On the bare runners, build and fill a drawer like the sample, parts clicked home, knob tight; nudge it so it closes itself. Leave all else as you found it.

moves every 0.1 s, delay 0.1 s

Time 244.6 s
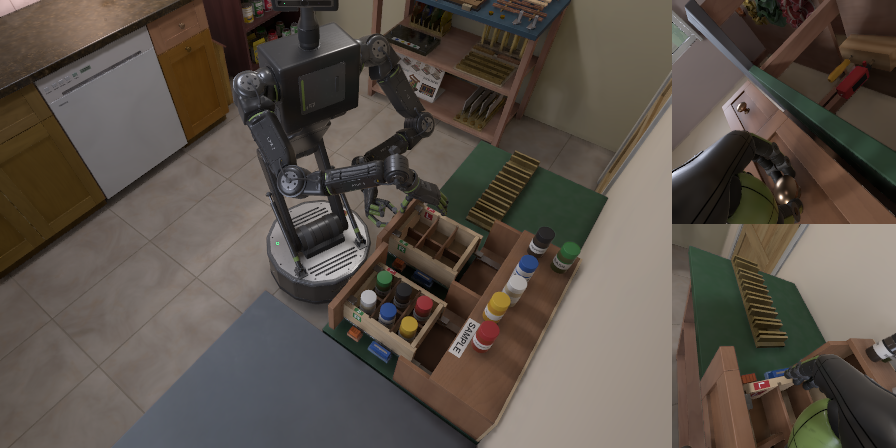C553 R562766465499600500599501513096t515488622i521606624m504606625r487607622l472604602e468739467 L543784469582499443552461576021t518471623i524436625m506434625r490459557l479459552e572768563

L498496500545500469500t497481494m499512496r500499499l500499499e492484455
L498497500545500469500
L497497500536500475500
L497497500518500488500
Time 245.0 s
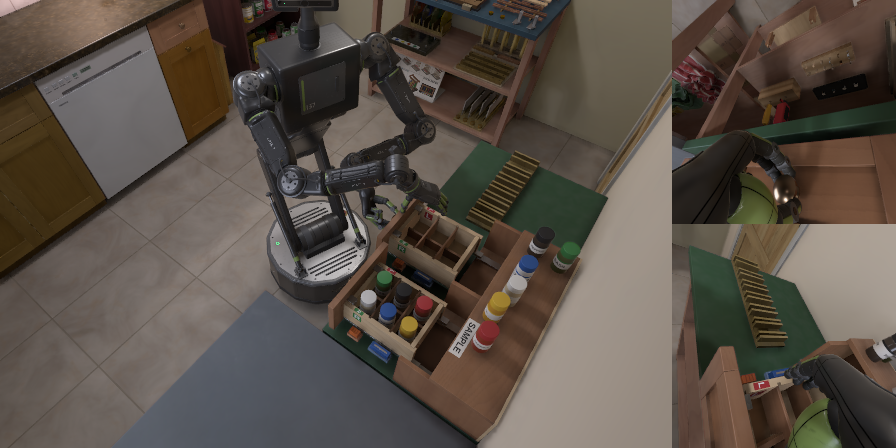C553 R562766465499600500599501513096t514488622i521606624m504606625r487607622l472604602e468739467 L543784469582499442523409533021t516470623i525435625m506434625r490458556l478458551e567762546

L498498500505500497500
Rt500504501
Lt499483495i497511497r500499499
Rt501504501
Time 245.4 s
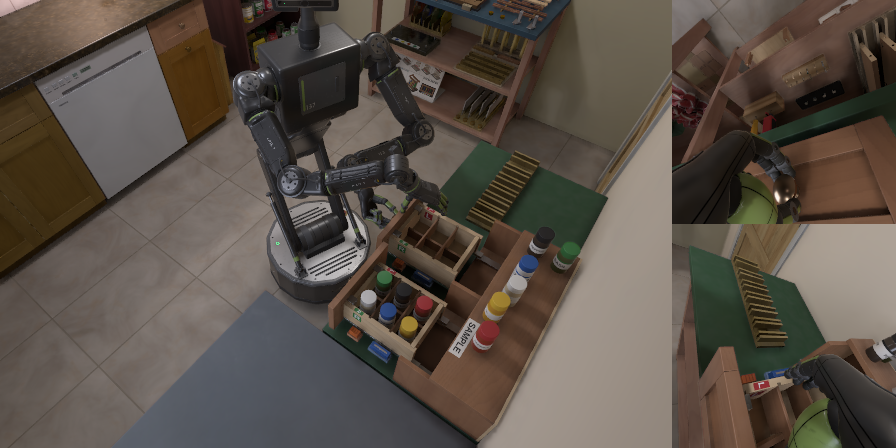C553 R562766465499600500599501513096t514488622i521606624m504606625r487607622l472604602e468739467 L543783469581500442520406529020t516470623i524435625m506434626r490458556l478458551e567761544

hold
L499499500500500500500
hold
Rt501504501
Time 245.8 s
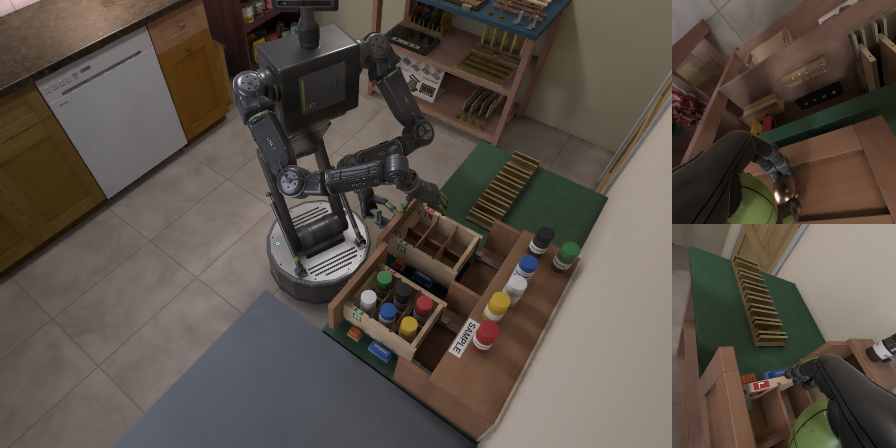C553 R562766465499600500599501513096t515489622i521606624m504606625r487607622l472604602e468739467 L543784469581500442520406528021t516470623i523435625m506434626r490457556l478458551e567761544

Rt502504501
hold
L498499500498500501500t499491497i499507498m500507497
L498498500496500503500t500499500i500501500m500501500
L498498499493500505500t500502500i500498500m500498500
L498499499490499507500t500504500i500496500m500496500
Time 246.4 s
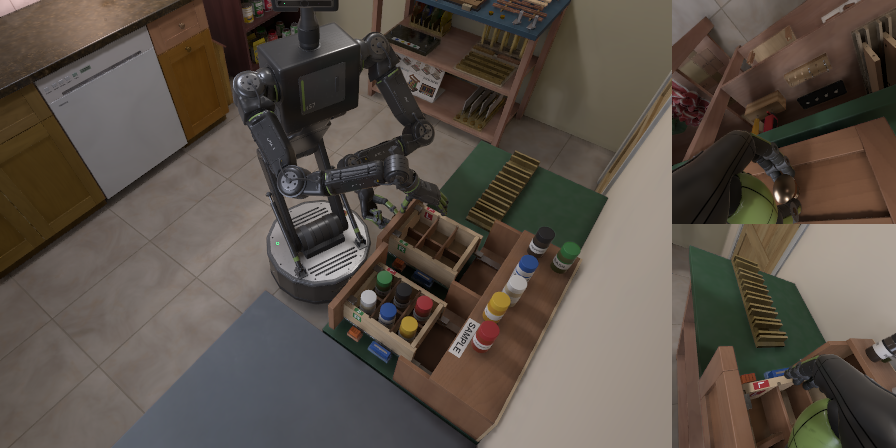C553 R562766465499600500599501513096t515489622i521606624m504606625r487607622l472604602e468739467 L543783469581500442523408533024t516471624i524432626m506432626r490457556l478458551e567762546

L498499500481499513500t499507500i499495499m500494499r500501502l500501501
L499501501468500522500t499507500i499495499r500501504l500502504
L501501502459500528500t500505501m500497500l501503504
L501501502455500531500t500503501i500499501r500501506l501501505e508515544
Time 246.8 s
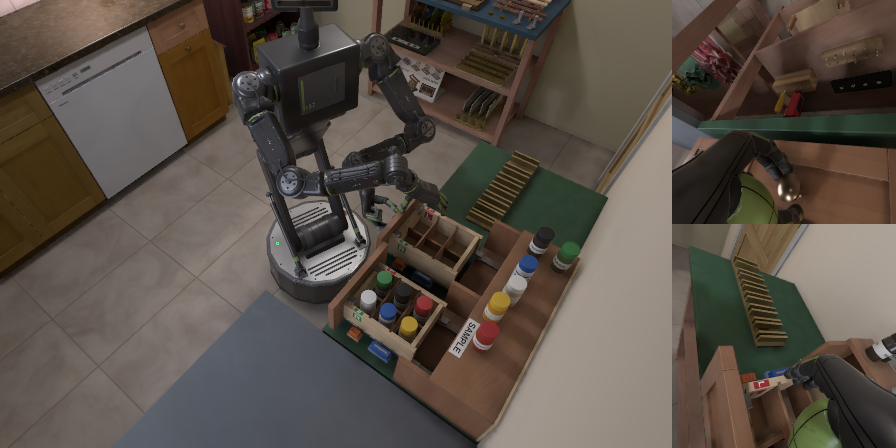C553 R562766465500600500599500513096t516489622i521606624m504606625r487607622l472604602e468739467 L542783469582500443545440566037t515478624i523426625m506426625r490458559l478460554e571766558

L500501501455501531500m501501500
L499501500457501530500r500500504l500500503e494515530
L499501501458501529500r500500502l500501502
L499501500458501528500r500500502l500500502e477518515
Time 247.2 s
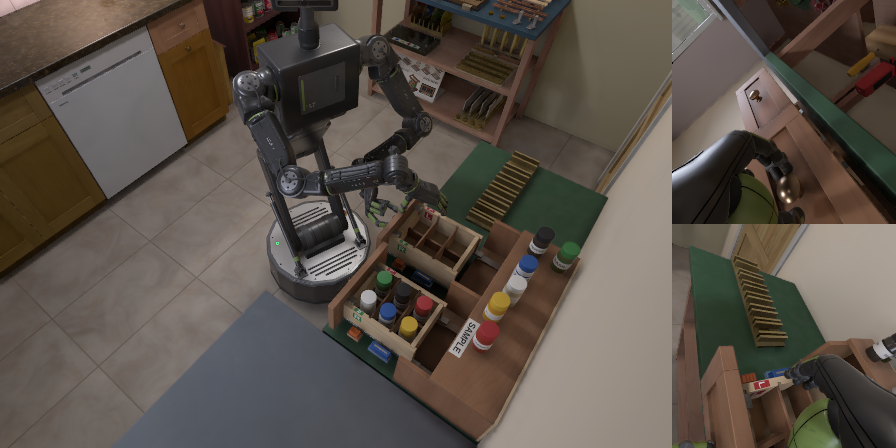C553 R562766465500600500599500513096t516489622i521606624m504606625r487607622l472604602e468739467 L543783469582501443556514581038t515479624i523427626m507427625r490459564l478461558e569773571

L498501500458501528500
L498501501457500529500
L498501500455500531500r500501501
L498500500454501532500
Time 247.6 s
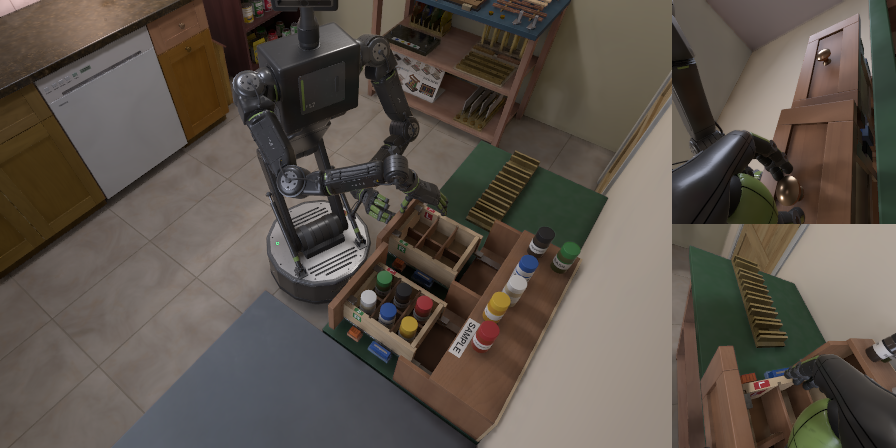C553 R562766465500600500599500513096t516489622i521606624m504606625r487607622l472604602e468739467 L542784469582500443535579550038t515479624i523427626m507427625r490459565l478461559e555779569

L498499500455501532500
Rt500504501 L498499500455500532500e454500464
L498499500458500530500e461492459
L499499501473499519500
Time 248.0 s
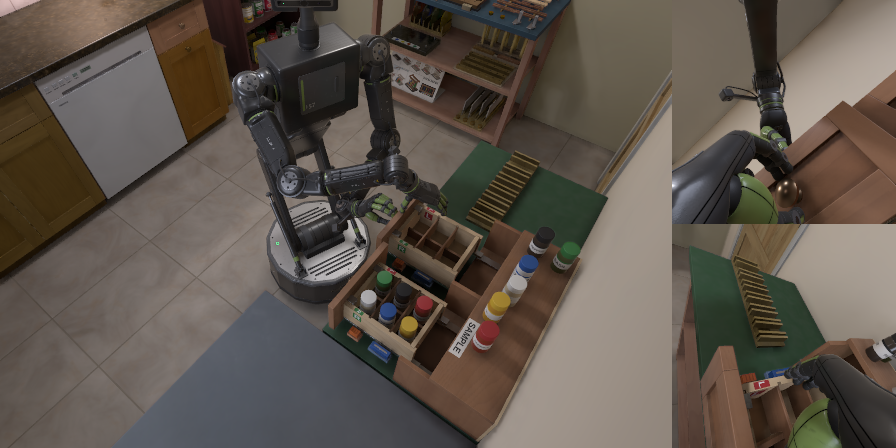C553 R562766465500600500599500513096t516489622i521606624m504606625r487607622l472604602e468739467 L542784468581499441493599488037t515479624i523427626m507427625r490460566l478460559e538780554

hold
L501500501499499502500
Rt499503500 L501499501
hold
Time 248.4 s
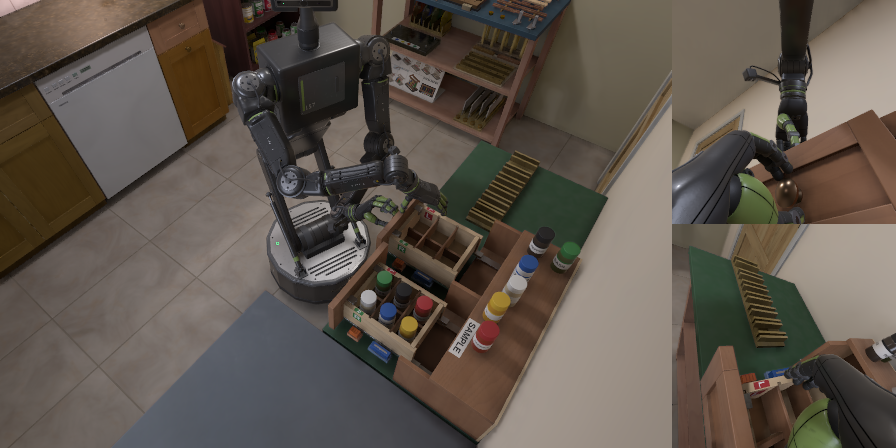C553 R562766465500600500599500513096t516489622i521606624m504606625r487607622l472604602e468739467 L542784469582499442487597479037t515479624i523427626m507427625r490460566l478460559e535779551

hold
hold
Lt500490500i500511500m500510500
Lt500493499i500505499m499504499
Lt500498500m500503500
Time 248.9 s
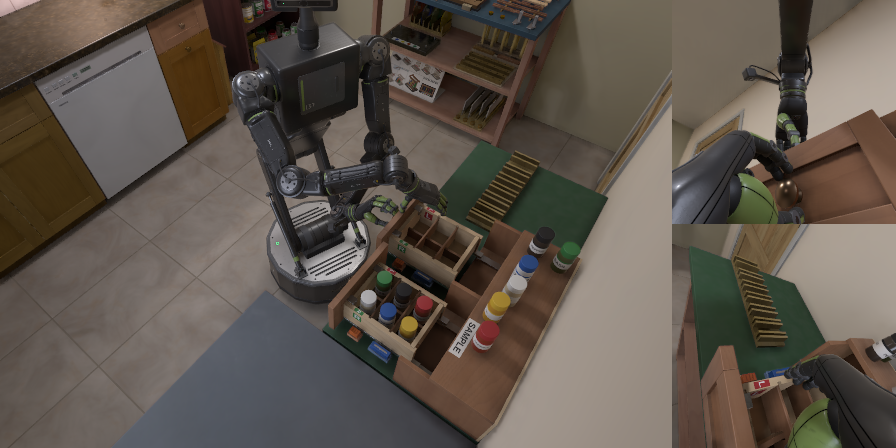C553 R562766465500600500599500513096t516489622i521606624m504606625r487607622l472604602e468739467 L542784468582499442487597480029t515476625i523432626m507432626r490460566l478460559e535779552

Lt500496499i500503499m500502499
Lt501480495i499511498m500511497r500499498l501500499
Lt503466487i498519495m499517493r500500497l501500497
Rt499503501 L500499501501500500500t505459481i498520493m499520491
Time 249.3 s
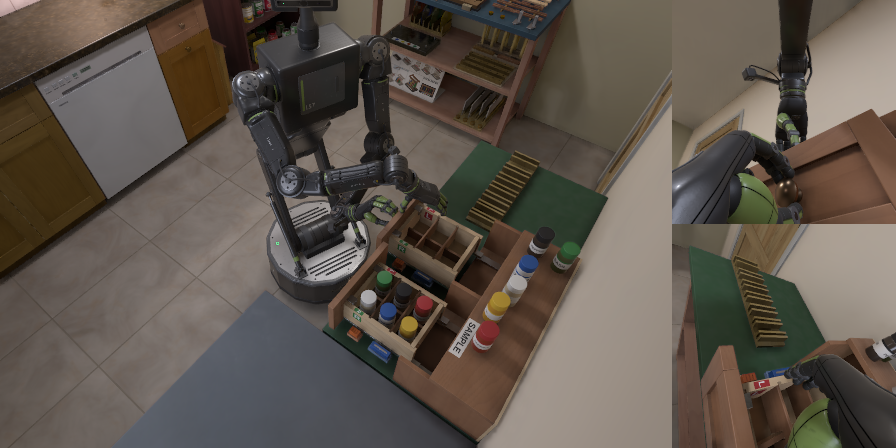C553 R562766465499600500599500513096t516489622i521606624m504606625r487607622l472604602e468739467 L542784468582499442487597480023t515473624i523436625m507434625r490460565l479460559e535779551

L500499501503500498500t504462483i498517494m499518492r500500497
L500499501505500496500t503469488i498513496m499515494r500500497l500500498
L500498501508500494500t502472489i497512496l500500498
L500498501516500489500m499514495r500500497l500500498e516504515
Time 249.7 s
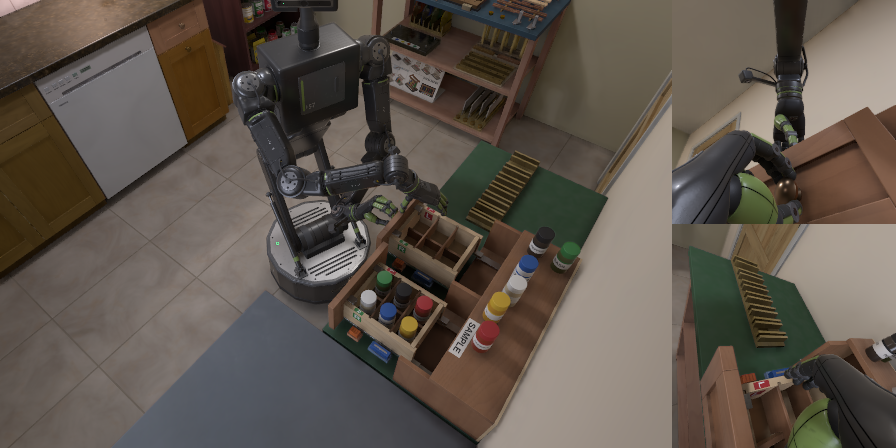C553 R562766465500600500599500513096t516488622i521606624m504606625r487607622l472604602e468739467 L542784468582500442490598485021t516472624i524438625m506435625r490460561l479460555e537779553

L501499501530500479500t502471489l500499498
Rt498504500 L501499502540500471500
Rt499504501 L502499502544500468500t502468487i498513495m500515494r500499498l500499498
Rt499503500 L502498502545500468500t502465485i498515494m500516493l500499498
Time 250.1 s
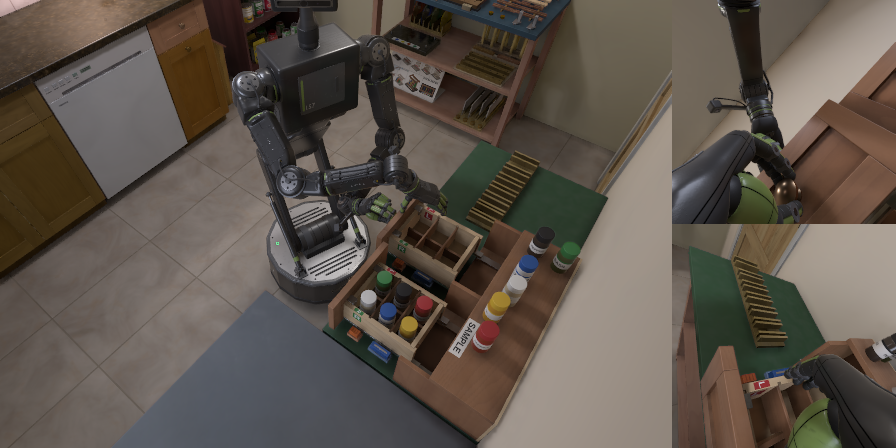C553 R562766465500600500599500513096t515489622i521606624m504606625r487607622l472604602e468739467 L542784469582500443522592532021t517473624i523438625m506435625r490460559l479459553e553779565

L502498501544500469500t501464485r500499498e538488523
L501497501543500469500
L501497501541500470500t501465485r499499499e524489509
Rt499503501 L501497501540500472500
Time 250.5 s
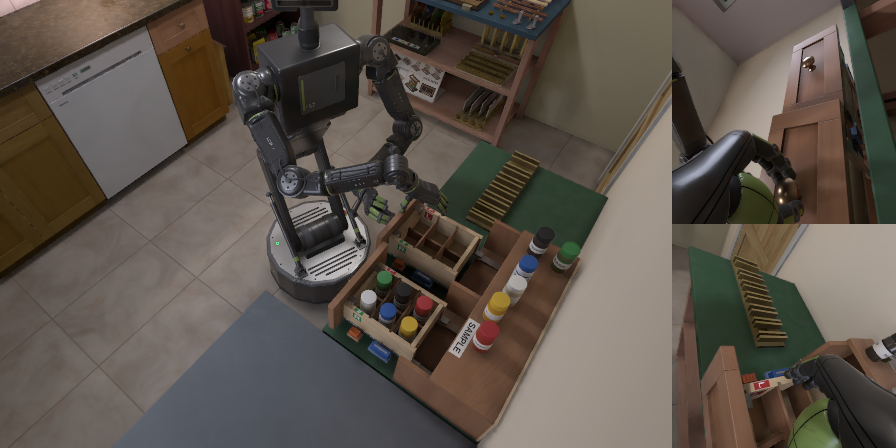C553 R562766465500600500599500513096t515489622i521606624m504606625r487607622l472604602e468739467 L542785469582500443553537576021t517473624i524438625m507435625r491459557l478459551e565775572

L501496501540500472500e515488489
L501496500541500471500t500466486i497514495m499515494r500499499e512486477
L501495500542500470500e506485467
L500495500544499469500e498485459
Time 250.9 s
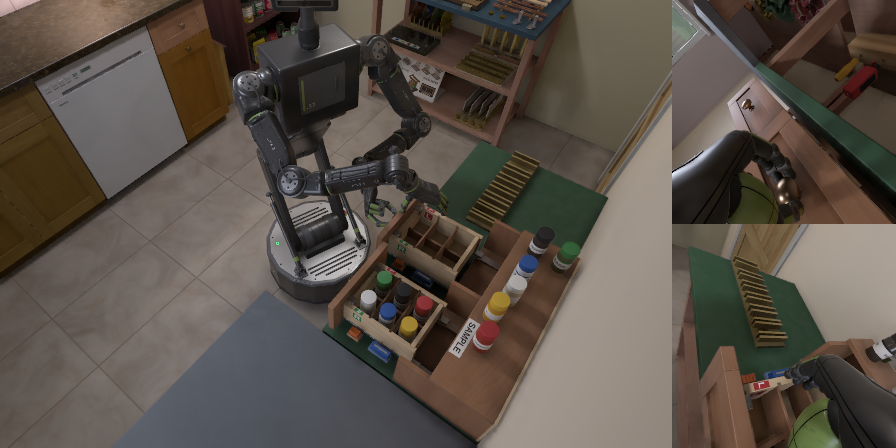C553 R562766465499600500599501513096t515489622i521606624m504606625r487607622l472604602e468739467 L542785469582500442554466577021t517472624i524437625m507435625r490458556l478459551e570770565

L500495500545499468500e490485453
L500495499545500468500t499467486i497517494m499517493r500499500e484485451
L499495499532500477500e485489464
L499495499514499490500e492494482
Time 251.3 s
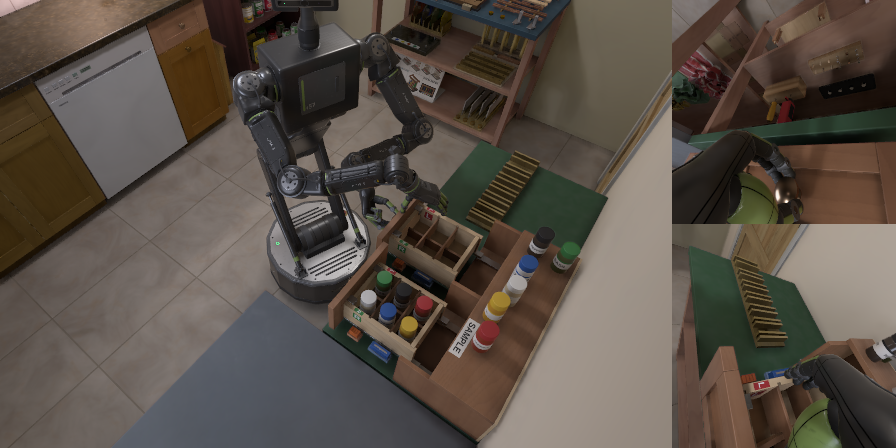C553 R562766465499600500599501513096t515489622i521606624m504606625r487607622l472604602e468739467 L542784469581500441525409534021t517471624i524436625m506434625r490457556l478459551e566764548

hold
Lt498469487
Rt500503501
Rt501503501
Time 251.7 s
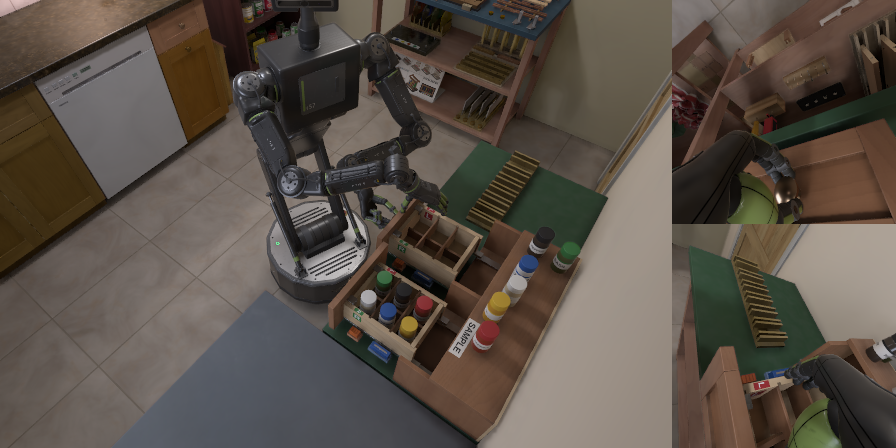C553 R562766465500600500599500513096t514488622i521606624m504606625r487607622l472604602e468739467 L542784469581501442521406528021t517471624i524436625m506434625r490457556l478459551e565764546

hold
Rt501504501 L499499501500500500500
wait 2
Rt501503500 Lt497469487m499517493
L499498500t497476491i498513495m500513495
L499497499497500501500t499492498i500504499m500505499
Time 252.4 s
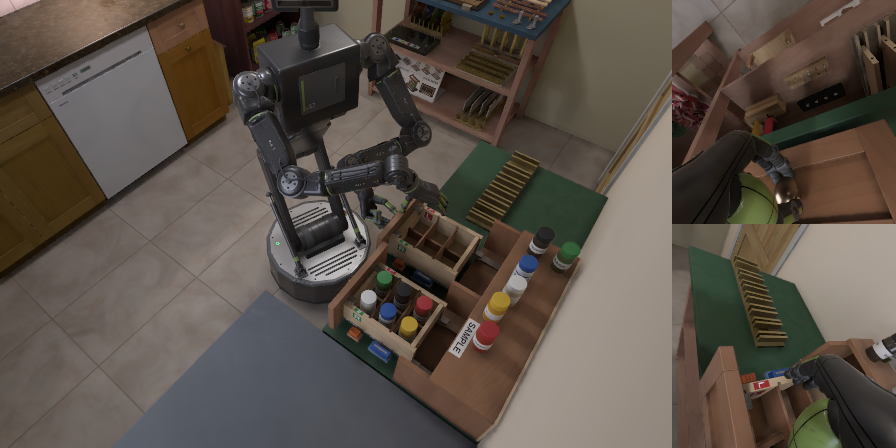C553 R562766465499600500599501513096t515489622i521606624m504606625r487607622l472604602e468739467 L543784470581501442521406528021t517471624i523436625m506434625r490457556l478459551e565764547

L499496498494499502500t500501500i500499500m501499500
Rt501503501 L499497499491499505500t500503500i500497500m500497500
L499497499486500509500t500505500i499496500m500496500
L500499499474500518500t499509500i499493500m500493500r500502503l500501501
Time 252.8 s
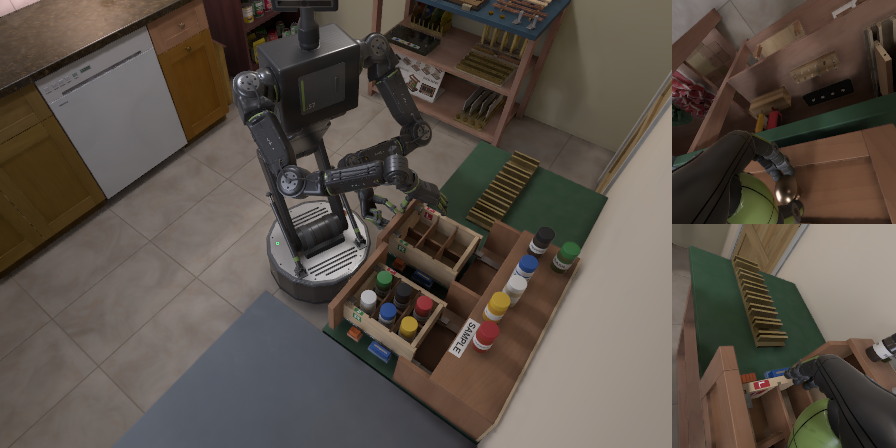C553 R562766465500600500599500513096t515489622i521606624m504606625r487607622l472604602e468739467 L542783469582500442529413540029t517474624i524431626m506430625r490457556l478459551e567765550

L500500501462500526500t498506500i499495499r500503504l500502505
L500501502456500530500m500499499r500502506l500501504
L499501502455501531500i500499500m500502500l500501503e503514542
L499502501457501530500i500501500l501500502
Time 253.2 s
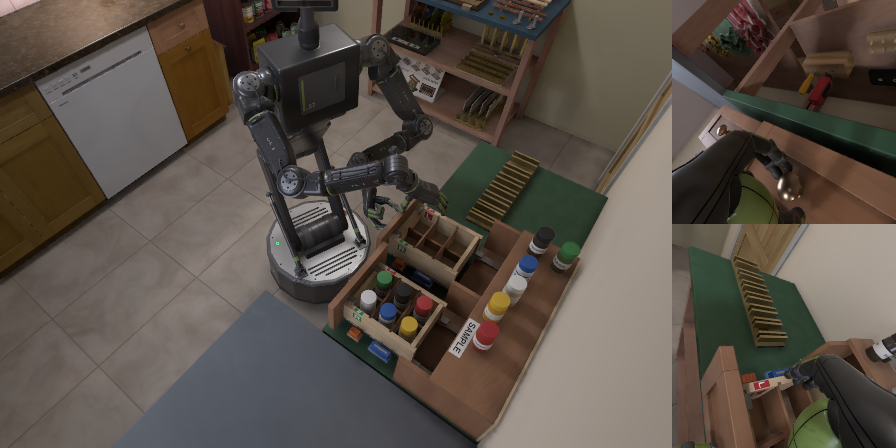C553 R562766465500600500599500513096t515489622i521606624m504606625r487607622l472604602e468739467 L543783469582500443554469578039t515480624i523426625m506426625r490460562l478460555e569771567

L499502501459501529500r500500502
L499502501460501527500r500500502l501500502
L498501501460501527500r500500502l500500502
L498501500460501528500r500500502e478510491
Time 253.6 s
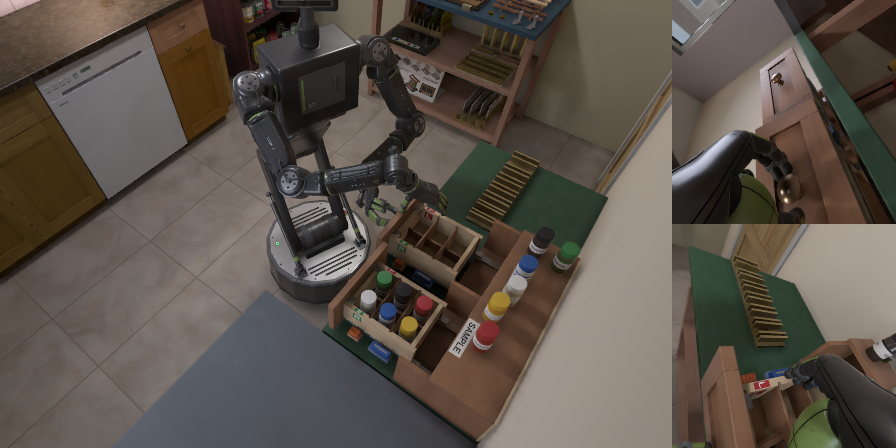C553 R562766465500600500599500513096t515489622i521606624m504606625r487607622l472604602e468739467 L543784469582500443553540575038t515480624i523427625m506427626r490460564l479461558e563777574

L498501500457500530500r500500502l500500502
L498500500455500531500
L497499500455501532500
L498499500455501532500
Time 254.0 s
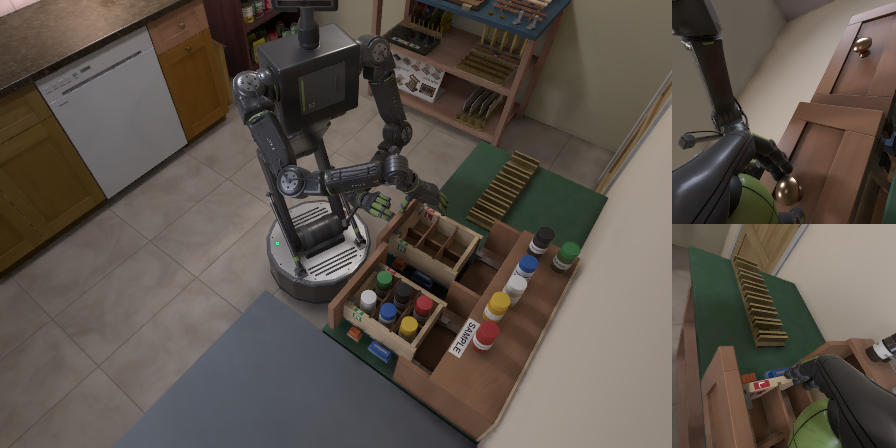C553 R562766465500600500599500513096t516489622i521606624m504606625r487607622l472604602e468739467 L542784469581500442521593530038t515480624i523427625m506427626r490460566l479461559e549781565

L498499500455500532500e453497461
L498499500463499526500e465492464
L499498501481499514500
hold
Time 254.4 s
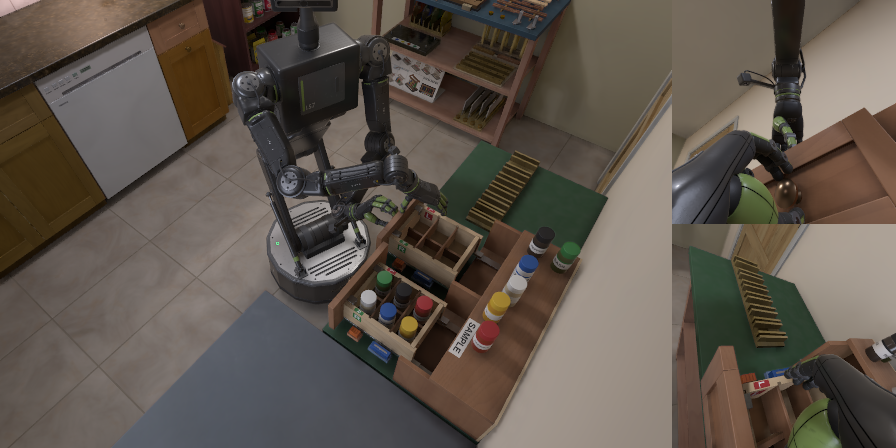C553 R562766465500600500599500513096t516489622i521606624m504606625r487607622l472604602e468739467 L542784468581499442488597480038t515480624i523427625m506427626r490460566l479461560e535780552

hold
hold
Rt500503500 L500499500500500500500
hold
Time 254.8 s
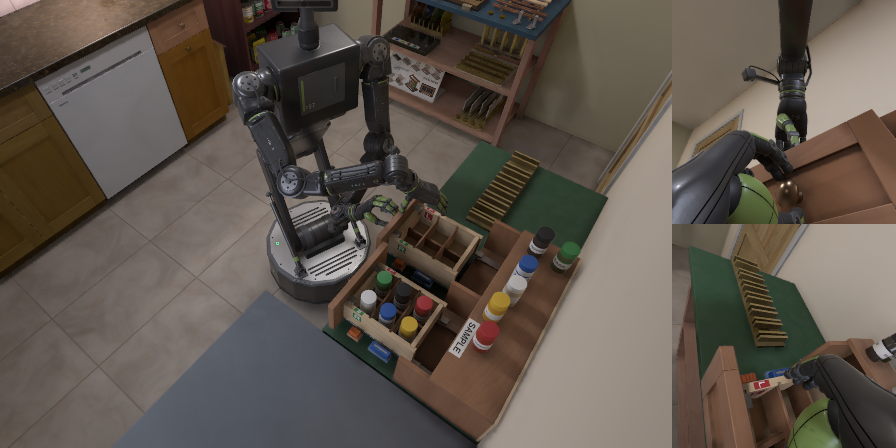C553 R562766465500600500599500513096t516489622i521606624m504606625r487607622l472604602e468739467 L542784469582499442487597480038t515480624i523427625m506427626r490460566l479461560e535780553

Lm500502499
Lt500489500i500511500m500511499
Rt499503501 Lm500511500
Lt500490500i500510500m500504500
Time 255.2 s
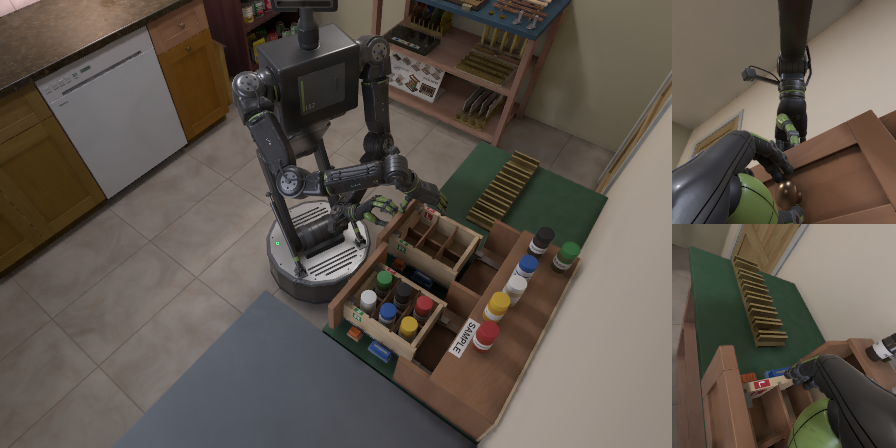C553 R562766465500600500599500513096t516489622i521606624m504606625r487607622l472604602e468739467 L542784468582499442487597480026t515475625i523435625m507434626r490460566l479461560e535779552

Lt500502500m500499500
Lt501483495i499505498m499509496r500500498l500500499
Lt503468488i498513495m499517493r500500497l500500497
Lt504463485i498515494m499519492l501500497
Lt503471489i499511496m500515494r500500497
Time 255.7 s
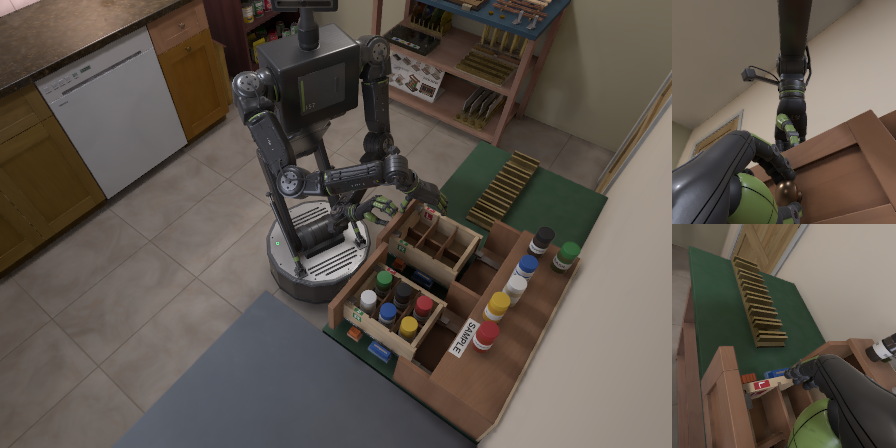C553 R562766465500600500599500513096t515489622i521606624m504606625r487607622l472604602e468739467 L542784468582500442487597480022t515473624i523438625m506434625r490460564l478461558e535779552

L500499501501500499500t503468487i498513495m499517493r500500497l501499498
L500499501503500498500l500500498e506498499
L500499501506500496500t503467487i498514495m499518493r500500497l500500498e508499502
L500499501509500493500i498514495l500500498
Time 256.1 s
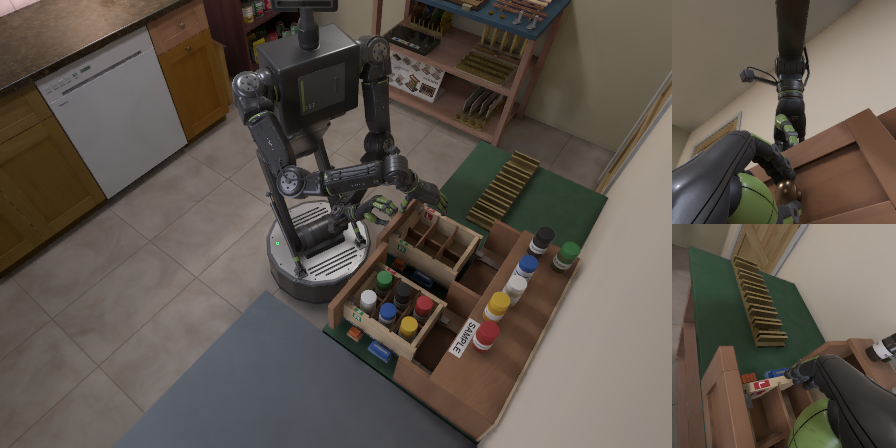C553 R562766465500600500599500513096t515489622i521606624m504606625r487607622l472604602e468739467 L542784468582500442489598484021t516473624i523438625m505435625r490460561l479460555e537779553

L501499501520500486500t502467486r500500497l500499498
L501499501534500476500
L501499501542500470500t499465485i497515494m500517492r500499498l500499498
L501499501545500468500i497516494
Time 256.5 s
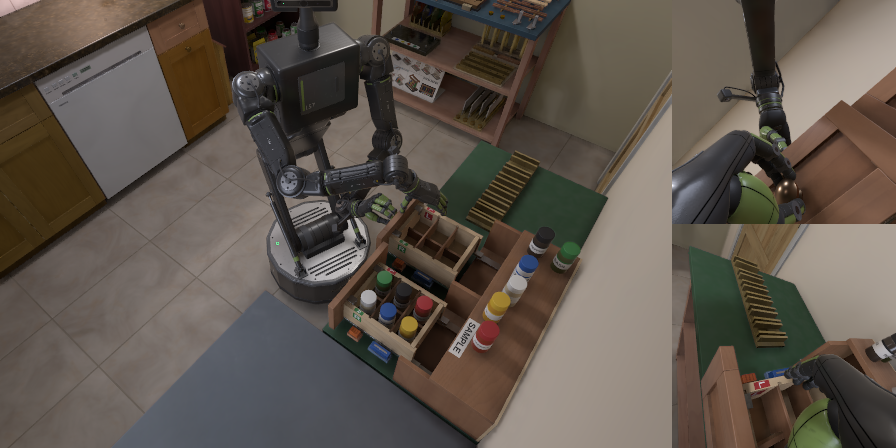C553 R562766465500600500599500513096t515489622i521606624m504606625r487607622l472604602e468739467 L542784469582500442515597521019t522472624i524438625m506437625r490460558l479459553e550779562

L500499501538500473500t492467486r499499499l500499498
R499499500500500500500 L499500500485500510500t486469487m500512495r499499499
R499499500 Lt481470486i498518493m500510495
Lt481469487i498517494r500499499
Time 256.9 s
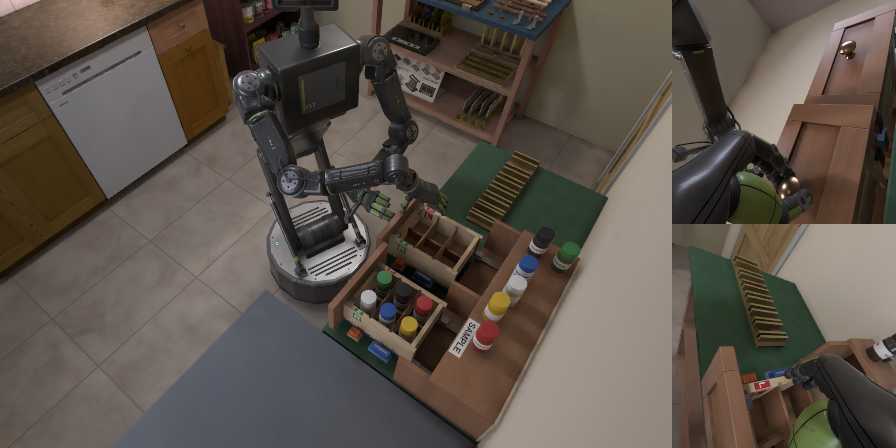C553 R562766465499600500599501513096t515490623i521606624m504606625r487607622l472604602e468739467 L542784469582501443525590537017t527470624i523437625m506438625r490458557l478458551e551780563

hold
hold
L500499501500500500500t485471487i498513495r500499499
Lt483473489i498512496m501511495
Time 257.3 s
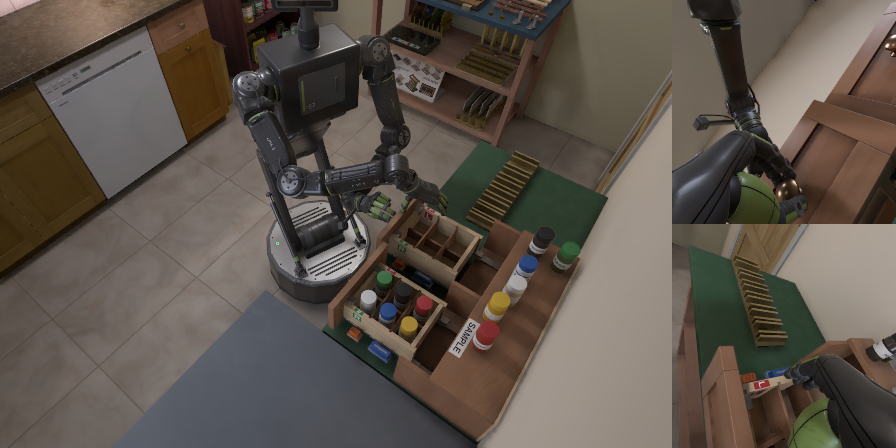C553 R562766465499600500599501513096t515491623i521606624m504606625r487607622l472604602e468739467 L542784469582500443522593531018t524471624i524438625m505438625r490458556l478458551e550780563

Rt500501500 Lt484476490i499511496m501510495
L500499501499500500500t494488497i500506499m501505498
L499498501497500502500t501500500i500501500m500501500
L499498502495500503500t500502500i499498500m499499500r500501500
L499499502494500504500t500503500i499496500m499496500
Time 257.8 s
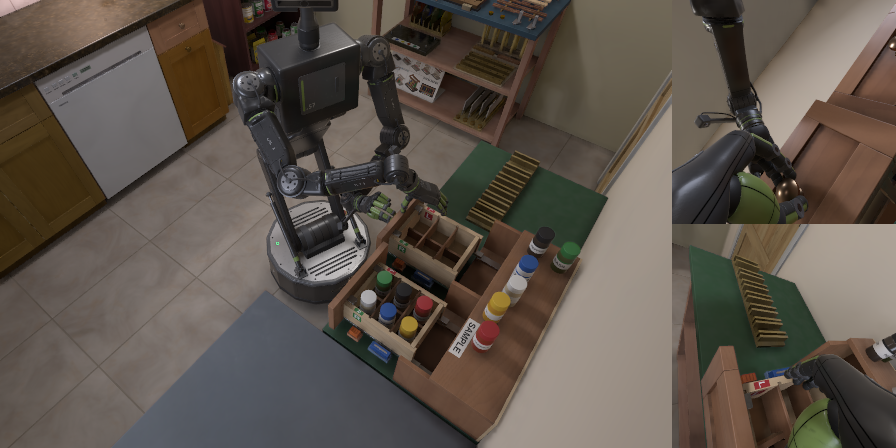C553 R562766465499600500599501513096t515491623i521606624m504606625r487607622l472604602e468739467 L542784469582500443519594527021t524473624i524437625m506436625r490457556l478458551e549780562

L499499502495500503500t497509500i500489500m500489500r500502502l500501501
Rt500501500 L499499501496500503500t493514500i500483500m501485500r500501503l501502505
R500497501 L496499503t492511500i500487500m501489500r500501507l500501504
R500492501 L491499508499500501500t494505500i500494500r500501506l501502504e499500500
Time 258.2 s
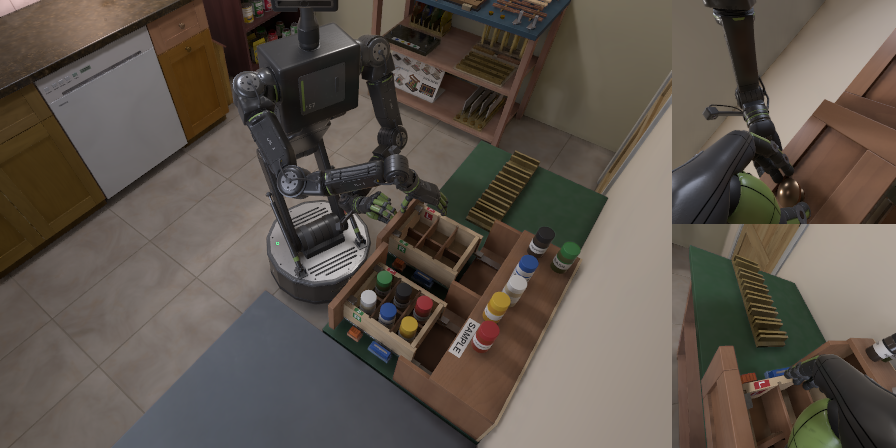C553 R562766465499600500599501513096t515491622i521606624m504606625r487607622l472604602e468739467 L542784469582500443515597521045t520483625i524424625m506424625r490459558l478460553e547780561

R499484501t500500501 L487499511t497500500l500501505
R499476501t500497501 L486499511i500501500r500500502
R499475501t500496500 L488499509t499499500r500500502
R500480501 Lr500500502
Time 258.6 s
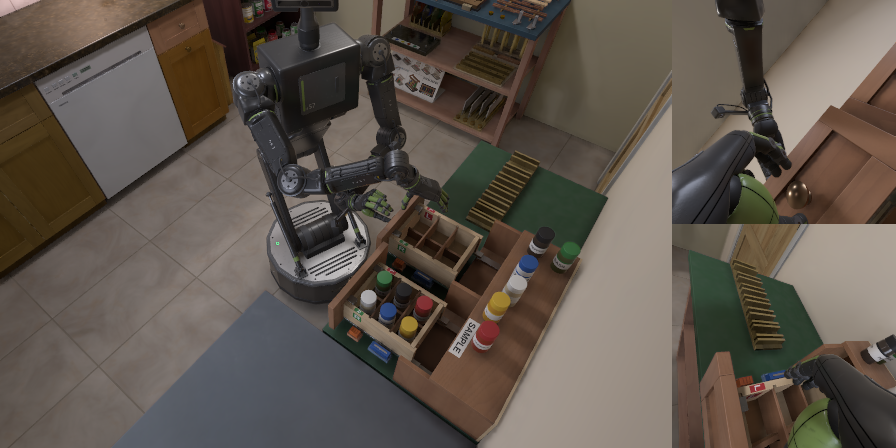C553 R562759465500600500599500513096t515490623i521606624m504606625r487607622l472604602e469735466 L537784473582500442514597520049t516485624i524421625m506421625r490460564l478461559e546781563

R500488501 L498499502r500500502
hold
R499498501
hold
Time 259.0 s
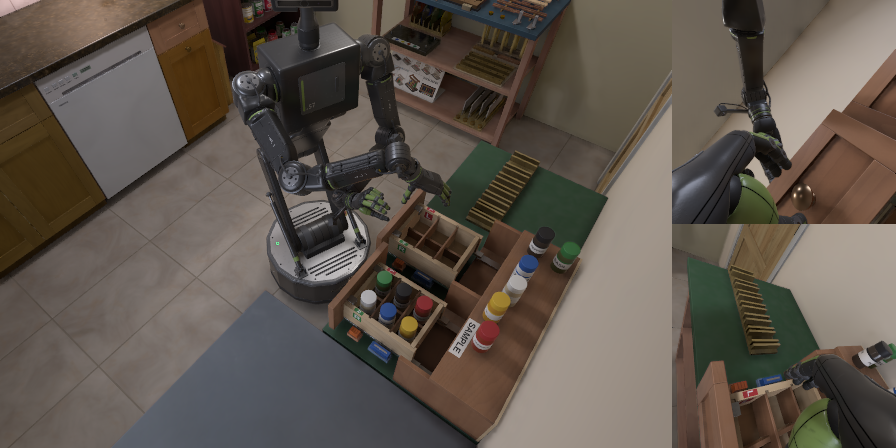C553 R562755465499600500599501513096t515488623i521606624m504606625r487607622l472604602e470734466 L536784474582500442514597520049t515485624i524421625m506421625r490460566l478461559e546781563

hold
hold
hold
L499499500
hold
hold
L499499501
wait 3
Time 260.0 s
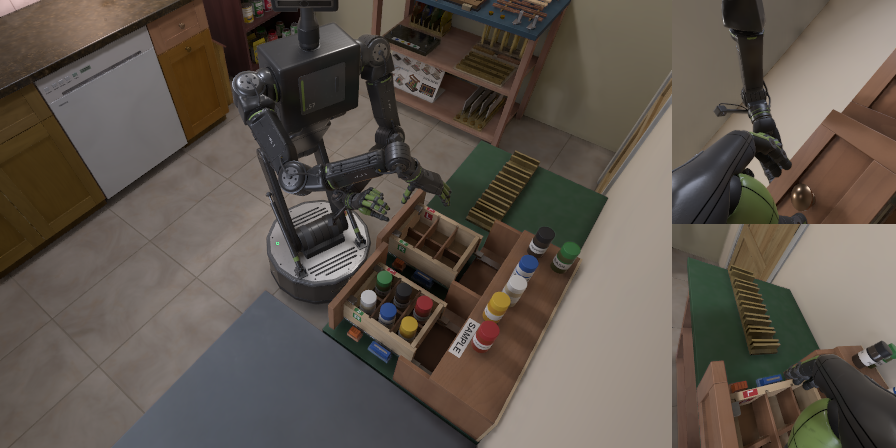C553 R562755465499600500599501513096t515488623i521606624m504606625r487607622l472604602e469734466 L536784474582500442514597520049t515485624i524421625m506421625r490460566l478461559e546781563

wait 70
R491498499 L500496502502502500500
R481497498500501500500 L501492503505504501500
R468495496500503500500 L502490504509506503500
R459494494500503500500 L502488505511507504500
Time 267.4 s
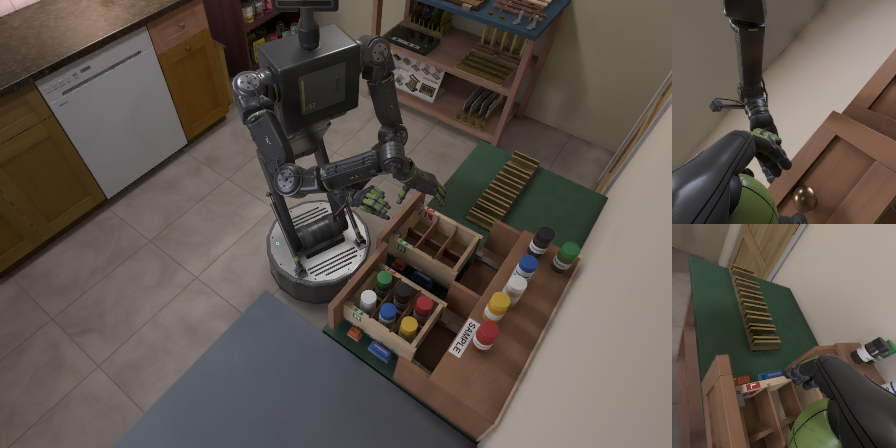C553 R555754464500600500599500511096t515488623i521606624m504606625r487607622l472604602e463736463 L536782474579506438513595527049t515485624i524421625m506421625r490460566l478461559e551781567

R452493493500503500500 L503485506512508504500
R448493493500504500500 L504483506513509504500
R447493492501504500500 L504483506514509504500
R447493492501503500500 L504483506514509504500
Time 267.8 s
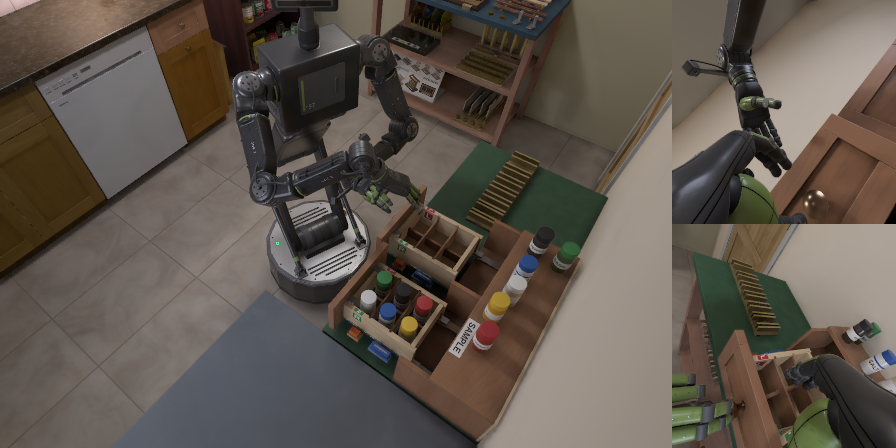C553 R533752460500600500600500506096t515488623i521606624m504606625r487607622l472604602e444739459 L537776476569524432512589544049t515485624i524421625m506421625r490460566l478461559e561778575

R447493492501503500500 L504483505514509504500
R446493492500504500500 L505483505514510505500
R446492492500504501500 L505482506514510505500
R447492493500504501500 L504483506514509504500e526482503
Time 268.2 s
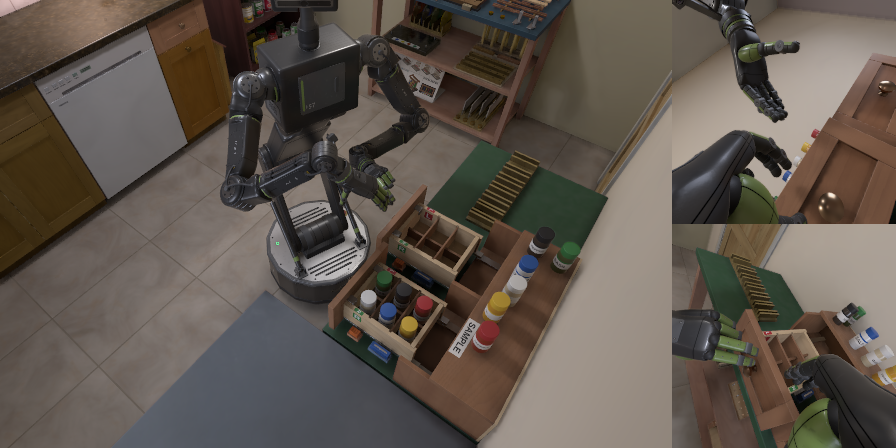C553 R510749457501600500600499500096t515488623i521606624m504606625r487607622l472604602e423740459 L539770478557543430514579560049t515485624i524421625m506421625r490460566l478461559e572772580

R447493493501504500500 L505483505515509504500
R447493492501503500500 L505483505515510505500
R447493492500503500500 L504483505515510505500
R448493493500504500500 L504484505515509505500
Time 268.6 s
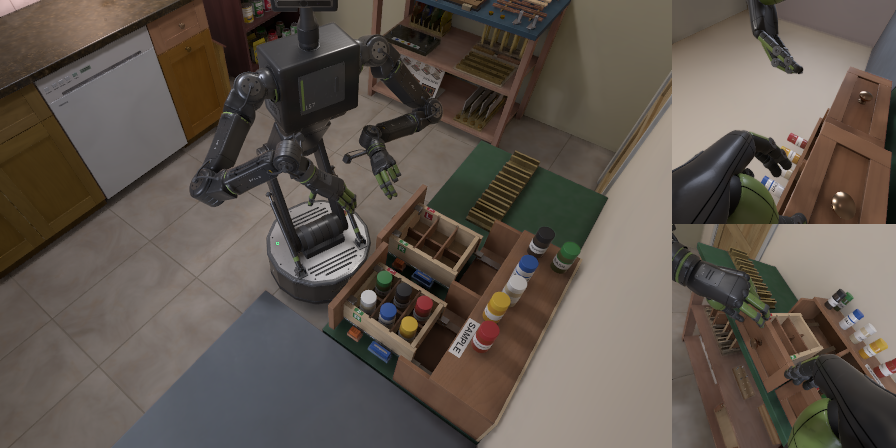C553 R488746453501600500600499495096t515488623i521606624m504606625r487607622l472604602e401737463 L540764480544561434519565573049t515485624i524421625m506421625r490460566l478461559e582763579

R448493493500504501500 L504484505515509505500
R447492492501504501500 L505484505515509505500
R447493492501504500500e446466532 L505484504515509505500
R448494493500504500500e448455537 L504485504514509505500
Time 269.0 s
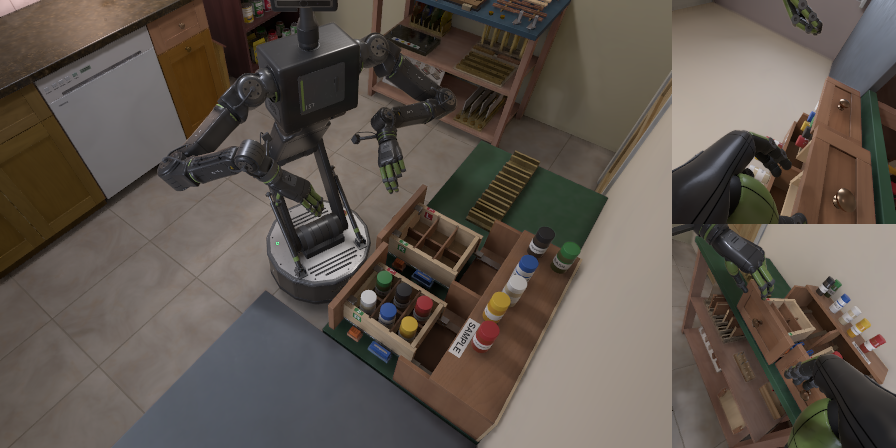C553 R465744449501600501599499489096t515488623i521606624m504606625r487607622l472604602e378727475 L542758482531577445526549583049t515485624i524421625m506421625r490460566l478461559e592750576

R457494495e457445536 L503487505512508505500
R469494497e470429533 L503489505510507504500
R475495497500502501500e482426530 L504490503509506504500
R477495497500503500500e491445526 L504489503511506504500
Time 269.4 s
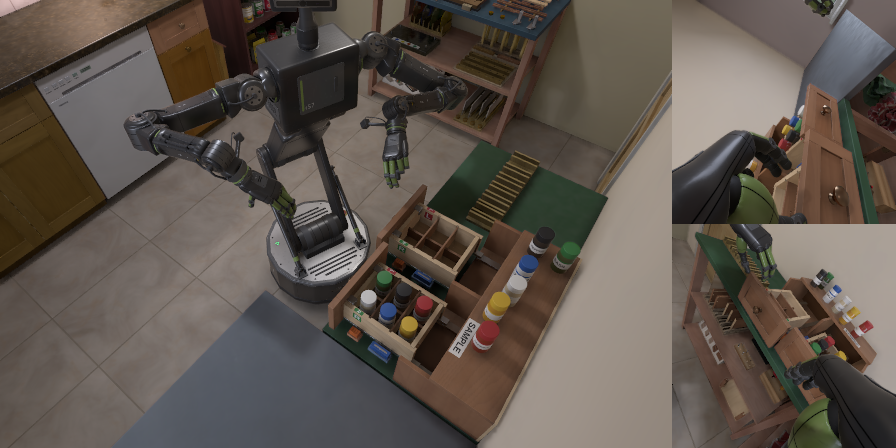C553 R450742447500600501599500486096t515488623i521606624m504606625r487607622l472604602e364699489 L542753484521587455533538587049t515485624i524421625m506421625r490460566l478461559e597740575

R477496497e494468522 L505487504513508504500
R483498498500501500500 L504485504514510505500
L504484504515510505500e507472494
L504485504515509505500
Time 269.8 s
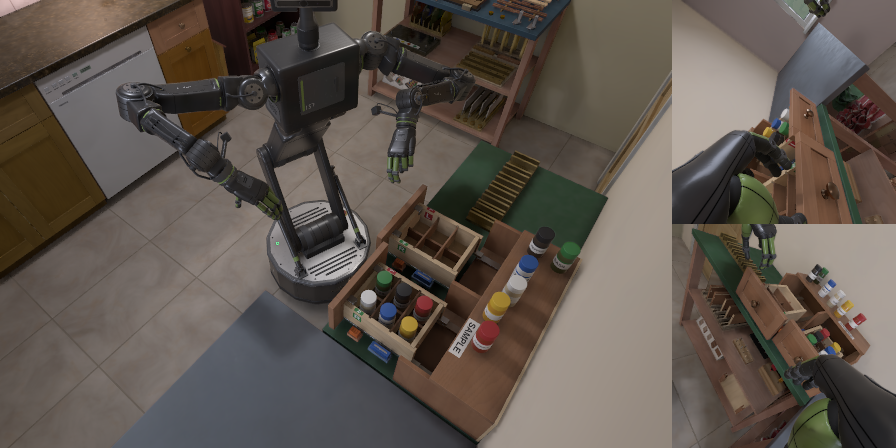C553 R443741446501600500599499484096t515488623i521606624m504606625r487607622l472604602e362690495 L544748486511595471542522588049t515485624i524421625m506421625r490460566l478461559e601729573

L504485504515509505500
L503486505514509505500
R500498502 L502487505512508505500
L502489504510507504500
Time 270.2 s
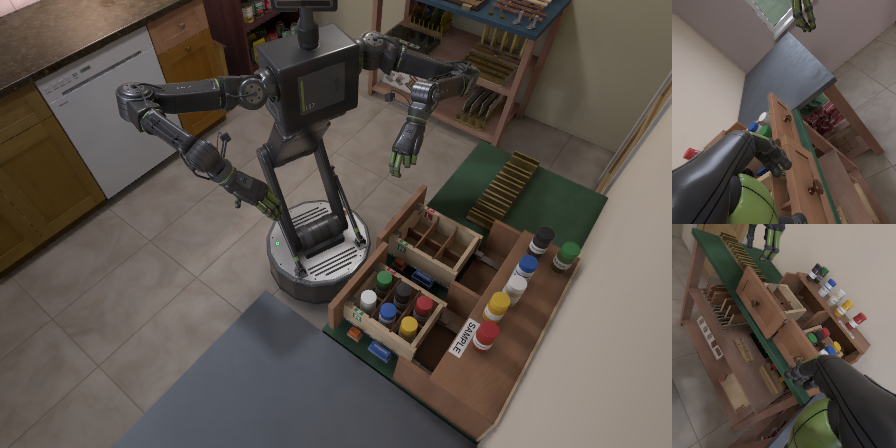C553 R443741446501600501599499484096t515488623i521606624m504606625r487607622l472604602e362690495 L545742487501599490552508585049t515485624i524421625m506421625r490460566l478461559e602722569

L502491503508505503500
L501494502505503502500
hold
hold
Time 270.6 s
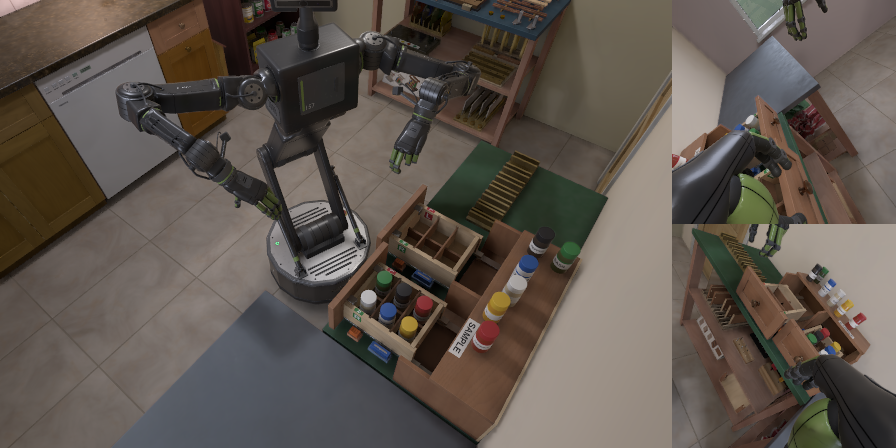C553 R443741446501600501599499484096t515488623i521606624m504606625r487607622l472604602e362690496 L545740488498600498557503582049t515485624i524421625m506421625r490460566l478461559e601721566

hold
hold
L501500502
R502499502 L502500503
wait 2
